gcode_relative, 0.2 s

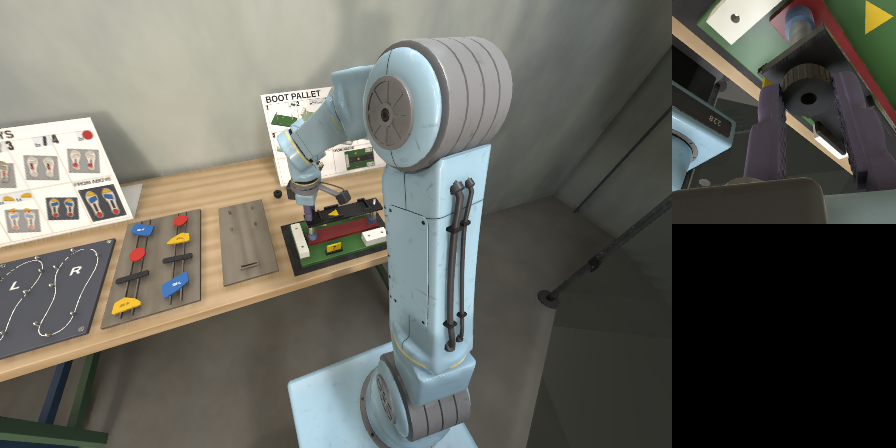R 478 66 987, 0 0 -100, 89 -46 0, 26. Camera 15 158 1448, 65 -23 -73, -34 -94 0

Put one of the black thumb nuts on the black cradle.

G91 G1 X3.1 Y3.5 Z-0.1 A0.0 B0.0 C-22.4 S1.2
